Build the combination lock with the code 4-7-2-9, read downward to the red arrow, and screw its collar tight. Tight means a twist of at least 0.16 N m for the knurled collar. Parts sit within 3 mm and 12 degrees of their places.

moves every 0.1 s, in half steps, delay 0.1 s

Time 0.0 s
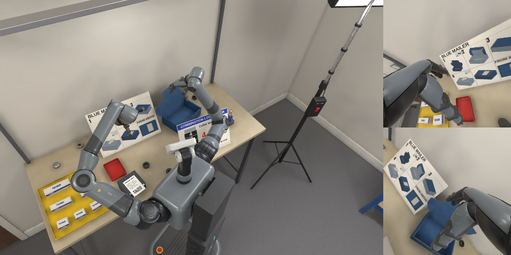C550 R493769538500600500418500557096t517487622i529606624m506607625r482607621e558796510 L420770472500600501582501442096t517513622i529394623m506393625r482393621e402742379

hold
E490499
E466496
E432492
E400487
E378485
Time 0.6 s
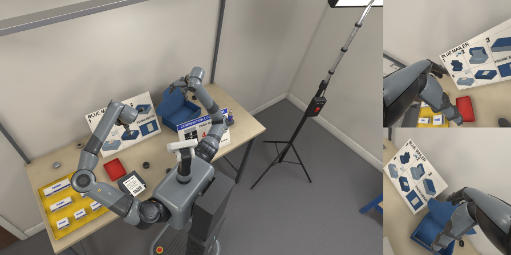C550 R493769538500600500418500557096t517487622i529606624m506607625r482607621e558796510 L420770472500600501582501442096t517513622i529394623m506393625r482393621e402742379

E372484
E383485
E409489
E445493
hold
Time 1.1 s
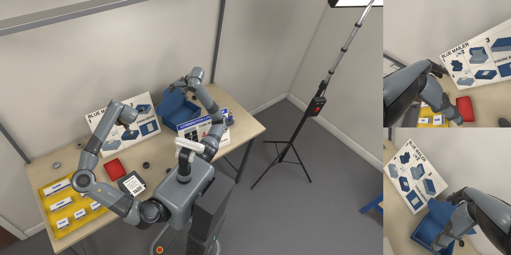C550 R493769538500600500418500557096t517487622i529606624m506607625r482607621e558796510 L420770472500600501582501442096t517513622i529394623m506393625r482393621e402742379

hold
hold
hold
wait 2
R531494509500502500500e521496492
R565490520502508499500e540492483
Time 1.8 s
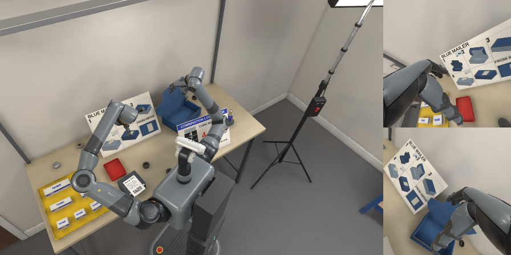C550 R494769538500600499418501557096t517487622i529606623m506607625r482607621e559796509 L420770472500600501582501442096t517513622i529394623m506393625r482393621e402742379

R594484528503516501500e556490473
R610482534501522502500e559484469
R615482535500524500500e560484464
R614480534499526498500e553476468
R614480534499526498500e547478468
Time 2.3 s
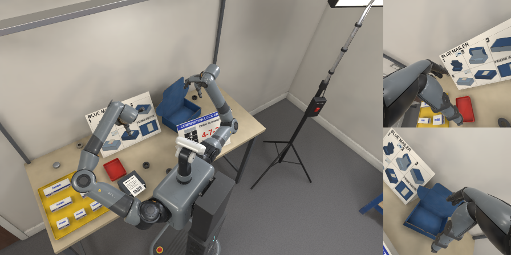C550 R521764547499600500429499570096t517487622i529606623m506607625r482607621e574792501 L420770473500600501582501442096t517513622i529394623m506393625r482393621e402742379

R615482535499526498500e546476467
R616482537501526497500e551468459
R616482537501526497500e553460454
R613482536502526499500e551450453
R613480536502526499500e540454458
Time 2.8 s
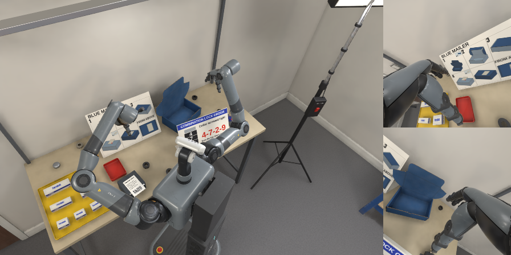C550 R551760558500600500448500585096t517487622i529606623m506607625r482607621e588783491 L420770473500600501582501442096t517513622i529394623m506393625r482393621e402742379

R615480535502528499500e519464480 Le499500498
R613482536500526500500e503472496 Le499500498
R603486534499524498500e495474504
R591488532501520497500e496472502
R571490523501514497500e494476505
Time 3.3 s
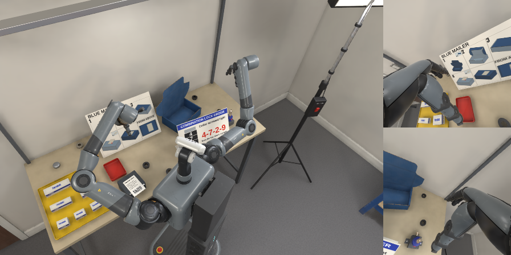C550 R580755567499600499469500595096t517487622i529606623m506607625r482607621e589774489 L420770473500600501582501442096t517513622i529394623m506393625r482393621e402742379

R552492515e492482506
R526496507
R508500503502502499500
hold
hold
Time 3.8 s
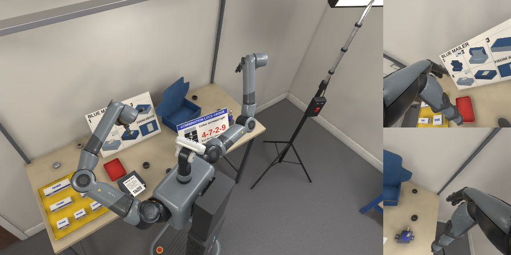C550 R590754570500600500473500596096t517487622i529606623m506607625r482607621e589772490 L420770473500600501582501442096t517513622i529394623m506393625r482393621e402742379

hold
R500494500 L499492498
R500482500e500480500 L500480500e500482500
R500468500e502464499 L500468500e500466500
R499456498e500454500 L502458499e500458500
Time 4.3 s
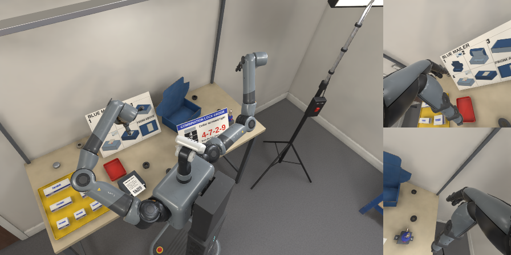C550 R589750570500600500473500596096t517487622i529606623m506607625r482607621e588768490 L420766473500600501582501442096t517513622i529394623m506393625r482393621e402738379

R501448497e495450504 L501450497e503456501
R500450500e495452504 L499450498e503458501
R500462500e498460501 L500460500e500462500
R500464500e500464500 L500464500e500464500
R500462500e498462501 L500464500e500464500
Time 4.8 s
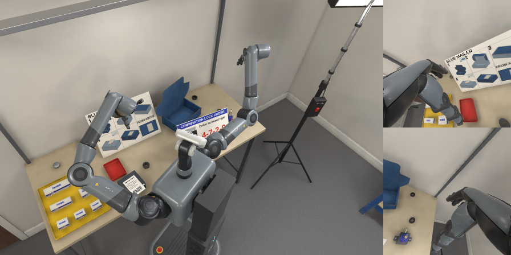C550 R590738570500600500473500596096t517487622i529606623m506607625r482607621e588756490 L420754473500600501582501442096t517513622i529394623m506393625r482393621e403727379

R502464499e498462501 L499464498e500464500
R499464498e500464500 L499466498e498464501
R499462498e500462500 L500462500e498460501
R499458498e500456500 L500458500e500456500
R502460499e500458500 L500458500e500458500
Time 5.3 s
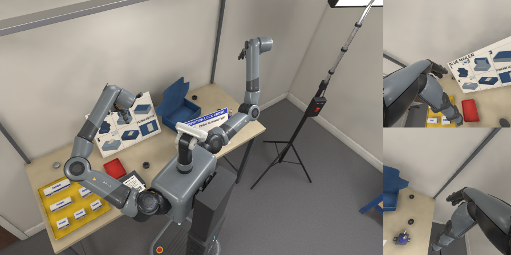C550 R589727570500600500473500596096t517487622i529606623m506607625r482607621e588746490 L420744473500600501582501442096t517513622i529394623m506393625r482393621e403717379

R500460500e500458500 L500460500e500460500
R500460500e500460500 L500462500e500462500
R500462500e500462500 L499464498e500462500
R500464500e502462499 L499464498e497462499
R499470498e505468496 L500470500e497464499
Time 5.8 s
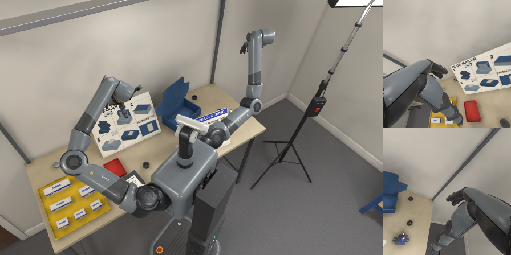C550 R590717570500600500473500596096t517487622i529606623m506607625r482607621e588735490 L420733472500600501582501442096t517513622i529394623m506393625r482393621e403706379

R499482498e505480496 L500482500e497476499
hold
hold
hold
hold
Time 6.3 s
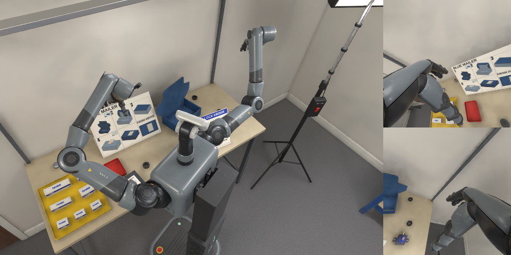C550 R590715570500600500474500596096t517487622i529606623m506607625r482607621e589733489 L420731473500600501582501442096t517513622i529394623m506393625r482393621e402704379

hold
B500500497
B500500485
B500500468
R506500499 L504500503 B500500450
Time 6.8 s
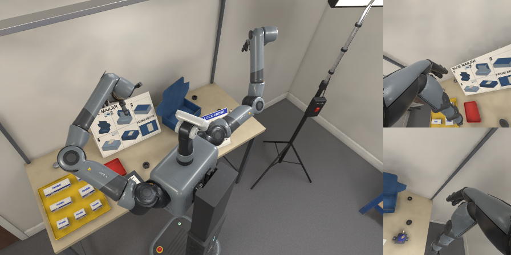C550 R596714567500600500477500597096t517487622i529606623m506607625r482607621e593733486 L422731476500600501579501439096t517513622i529394623m506393625r482393621e402703383

L508498502 B500500438
R509502499 B500500432
R506502498 B500500433
B500500438
L496500498 B500500448
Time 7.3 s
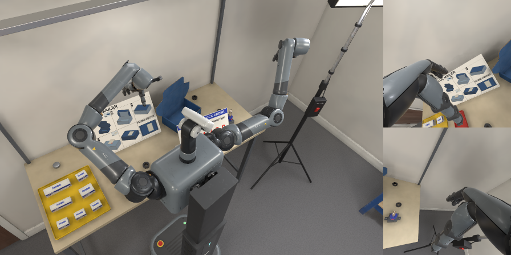C550 R638715542500600500501500600096t517487622i529606623m506607625r482607621e613733465 L447731495500600501563501422096t517513622i529394623m506393625r482393621e404703410

R493496498 B500500462
R493498501 L494500500 B500500480
R494498503
R494498503
L496500499
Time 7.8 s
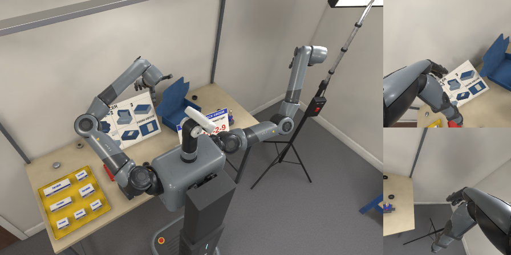C550 R648715533500600501508499600096t517487622i529606623m506607625r482607621e619733457 L455731500500600501557501418096t517513622i529394623m506393625r482393621e406703418

L497500497
hold
hold
hold
hold
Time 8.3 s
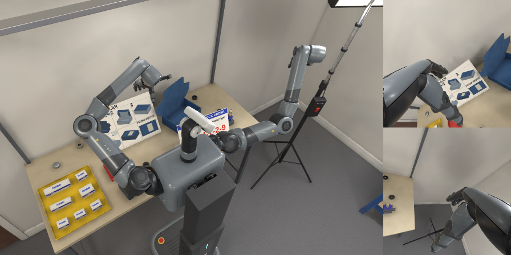C550 R647715533500600501508499600096t517487622i529606623m506607625r482607621e619733458 L454731500500600501557501418096t517513622i529394623m506393625r482393621e406703417

hold
E502500
E516502
E542505
E575509
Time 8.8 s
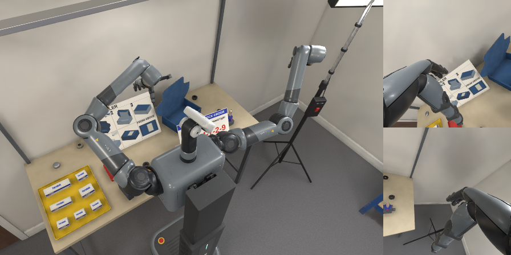C550 R647715533500600501508499600096t517487622i529606623m506607625r482607621e619733458 L454731500500600501557501418096t517513622i529394623m506393625r482393621e406703417

E607512
E632515
E647517
E650517
E642516
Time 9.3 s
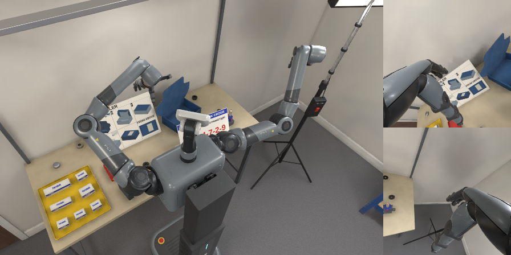C550 R647715533500600500508500600096t517487622i529606623m506607625r482607621e619733458 L454731500500600501557501418096t517513622i529394623m506393625r482393621e406703417

E622514
E593511
E557507
hold
hold
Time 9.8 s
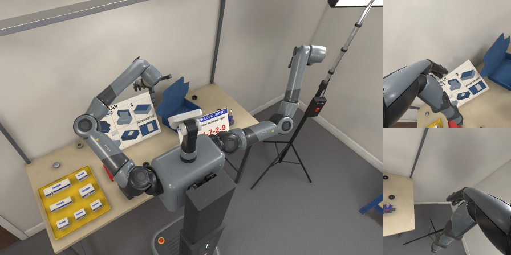C550 R647715533500600500508500600096t517487622i529606623m506607625r482607621e619733458 L454731500500600501557501418096t517513622i529394623m506393625r482393621e406703417

hold
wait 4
Rr500499500
Rr502482501
Rr504452490
Rr505438462
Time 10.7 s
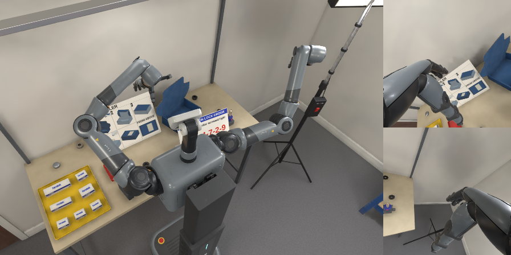C550 R647715533500600500508500600096t517487622i529606623m506607625r484586621e619733458 L454731500500600501557501418096t517513622i529394623m506393625r482393621e406703417

Rr503455450
Rr501481461
Rr500497480
Rr500500492
R496502500t500502501i500498501m500498500r500500495 L497500497
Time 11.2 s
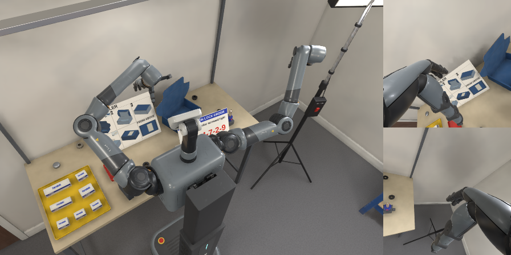C550 R647715533500600501508499600096t517487622i529606623m506607625r487540569e619733458 L454731500500600501557501418096t517513622i529394623m506393625r482393621e406703417

R475518502t500507502i499493501m500492500 L479500478500498500500
R447538500t500511502i499489501m500488500 L457498454498494499500
R421556500t500510501i499488500m500488500 L434496431498490499500
R403566501t500504501i500499500m500499500 L421496416498488499500
R396570502t500512501i500496501m500496500r500500498 L416496410500486500500
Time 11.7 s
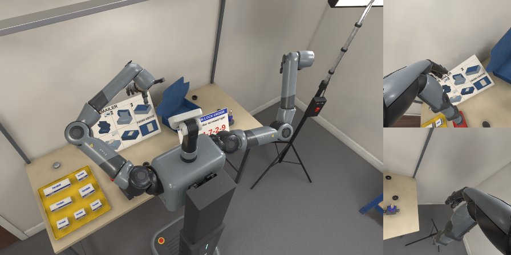C550 R632726534501600501508499600079t517498624i528593625m506595625r487540567e621745452 L442731486500600500562500421096t517513622i529394623m506393625r482393621e397705404

R397574504499496502500t500502500i500497500m500496500r500499500e501554470 L416498410500484500500
R399576505499468502500t500500499i500496500m500495500r500500501e498546475 L418496413498484499500
R401576506497436501500t500498499i500498499r500500501 L418496413497486501500
R401574506499416502500i500501500 L419496411497486501500
R399574505499408502500t500511500i500494500m500493499r500500498 L419496411498486499500
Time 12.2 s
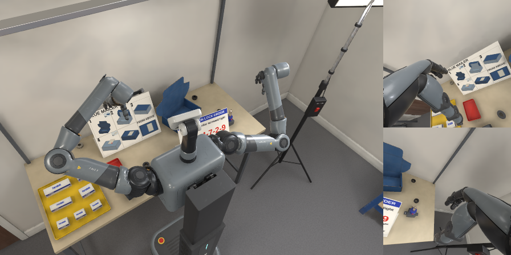C550 R605746535501600500469500595073t517502624i528590625m506591625r487540567e619758448 L420730462500600501572501431096t517513622i529394623m506393625r482393621e389708374

R396572502500406500500t500500499i500499500m500499500r500500501 L417498412498486499500
R393568498500406500500t500503500i500498500m500498500r500501500 L418502415497486501500
R391562493499406502500t500496500i500503500m500503501r500500501 L427514423497486501500
R390558490499406502500m500502500e488502536 L441526436500488500500
R388554487499406502500e488490545 L464536462500492500500
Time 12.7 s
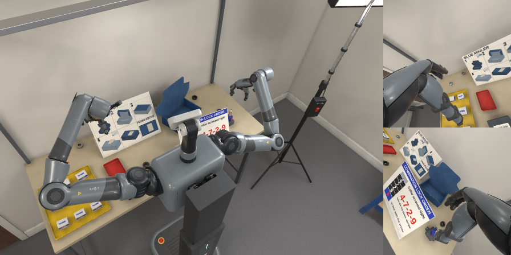C550 R576764533501600500408501538070t517504624i527590625m506590625r487540567e616763455 L400733441500600500580500440096t517513622i529394623m506393625r482393621e397710343

R387548482500406500500 L487542485500494500500
R385542477500406500500 L498530499
R383538474499406502500 L498512504
R381532468499404502500e476440573
R383526463499406502500e469420578
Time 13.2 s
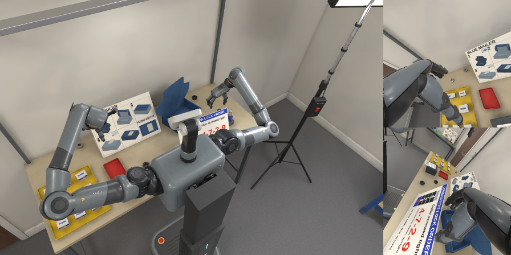C550 R545775526500600500411500454071t517503624i528590625m506590625r487540567e610755471 L399739439500600500582500442096t517513622i529394623m506393625r482393621e399711339

R392520462500414500500e455432581
R404516466499422502500e443470578
R405516466501424503500e428514577
R397518465501424503500e411526581
R389518463499434502500e407504576
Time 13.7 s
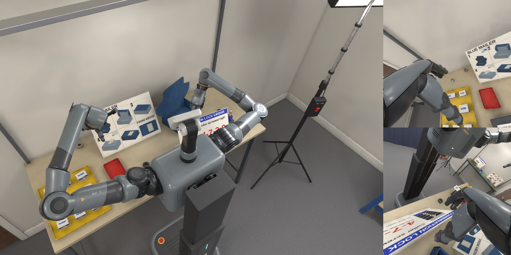C550 R517780515500600500467500406071t517503624i528590625m506590625r487540567e593750493 L399739439500600500582500442096t517513622i529394623m506393625r482393621e399710339

R385518459499464502500e417492559
R384518457e424510543
R386520456e421528535
R390526453e420536528
R393536450
